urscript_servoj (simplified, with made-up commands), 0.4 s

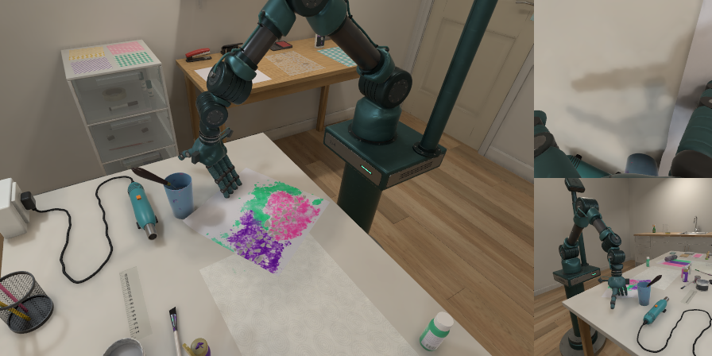R joints 3 45 100 11 29 -128, 629 -83 22, 10 -16 -98, -49 85 -19, 126, tips 0 -103 125, 35 100 132, 12 100 131, -12 100 132, -35 102 129. Camera 860 700 667, -38 -67 -63, -87 49 2
servoj([0.0463, 0.7769, 1.7488, 0.1836, 0.5006, -2.2411])
rq_move(0)
set_thumb([0.000, -0.103, 0.125])
set_index([0.035, 0.100, 0.132])
set_middle([0.012, 0.100, 0.131])
set_ring([-0.012, 0.100, 0.132])
set_little([-0.035, 0.102, 0.129])

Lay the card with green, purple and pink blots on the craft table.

servoj([0.0655, 0.7238, 1.8919, 0.1909, 0.4078, -2.2108])
set_thumb([0.000, -0.104, 0.125])
set_index([0.035, 0.104, 0.126])
set_middle([0.012, 0.106, 0.122])
set_ring([-0.012, 0.103, 0.127])
